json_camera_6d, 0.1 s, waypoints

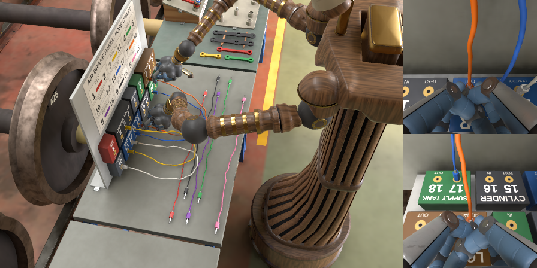R -218 -285 2208, -53 44 72, -73 20 -65, 0, tips 0 28 134, -29 2 100, 0 25 179, -25 0 179. L -258 -37 2180, -53 44 72, 42 88 -23, 0, tips 0 -28 135, -29 -2 100, 0 -24 179, -25 0 179. Base. Camera 1705, -4 -64 -77
{"right": {"position": [-0.218, -0.285, 2.208], "rotation": [0.431, 0.875, -0.221, -0.732, 0.196, -0.653], "gripper": 0.000, "thumb": [0.000, 0.028, 0.134], "index": [-0.029, 0.002, 0.100], "middle": [0.000, 0.025, 0.179], "ring": [-0.025, 0.000, 0.179]}, "left": {"position": [-0.258, -0.037, 2.180], "rotation": [0.735, -0.187, 0.652, 0.424, 0.877, -0.227], "gripper": 0.000, "thumb": [0.000, -0.028, 0.135], "index": [-0.029, -0.002, 0.100], "middle": [0.000, -0.024, 0.179], "ring": [-0.025, 0.000, 0.179]}, "base": [0.000, 0.000, 0.000]}

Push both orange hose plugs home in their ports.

{"right": {"position": [-0.219, -0.286, 2.207], "rotation": [0.432, 0.874, -0.221, -0.732, 0.197, -0.653], "gripper": 0.000, "thumb": [0.000, 0.035, 0.121], "index": [-0.025, 0.000, 0.114], "middle": [0.000, 0.025, 0.179], "ring": [-0.025, 0.000, 0.179]}, "left": {"position": [-0.258, -0.037, 2.180], "rotation": [0.735, -0.187, 0.652, 0.424, 0.877, -0.227], "gripper": 0.000, "thumb": [0.000, -0.034, 0.123], "index": [-0.025, 0.000, 0.113], "middle": [0.000, -0.010, 0.175], "ring": [-0.015, 0.000, 0.179]}, "base": [0.000, 0.000, 0.000]}
